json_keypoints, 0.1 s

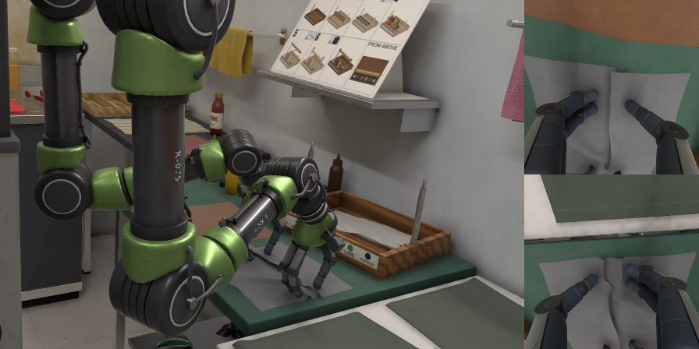R 465 -72 19, -1 0 -100, -100 -4 1, 37, tips 0 -28 146, 12 26 147, -12 26 147. L 458 97 19, -1 0 -100, 100 4 -1, 36, tips 0 27 145, 12 -26 146, -12 -26 146. Base. Camera -190 -854 532, 53 80 -28, 84 -53 10
{"right": {"points": [466.4, -71.7, 138.8, 493.7, -70.4, 18.5, 436.9, -72.6, 19.1], "thumb": [0.0, -27.6, 145.7], "index": [11.5, 26.4, 147.1], "middle": [-11.5, 26.3, 147.2]}, "left": {"points": [459.9, 97.1, 138.6, 486.5, 98.1, 18.3, 430.4, 95.8, 19.0], "thumb": [0.0, 27.1, 145.3], "index": [11.5, -25.9, 146.3], "middle": [-11.5, -26.4, 146.5]}, "base": [0.0, 0.0, 0.000]}

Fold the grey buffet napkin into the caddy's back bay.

{"right": {"points": [466.4, -72.4, 136.0, 493.9, -71.0, 15.8, 436.8, -73.1, 16.3], "thumb": [0.0, -27.7, 145.6], "index": [11.5, 26.5, 147.0], "middle": [-11.5, 26.4, 147.1]}, "left": {"points": [459.4, 97.2, 136.0, 486.1, 98.2, 15.7, 429.8, 95.9, 16.4], "thumb": [0.0, 27.8, 145.2], "index": [11.5, -26.1, 146.3], "middle": [-11.5, -26.6, 146.4]}, "base": [0.0, 0.1, 0.000]}
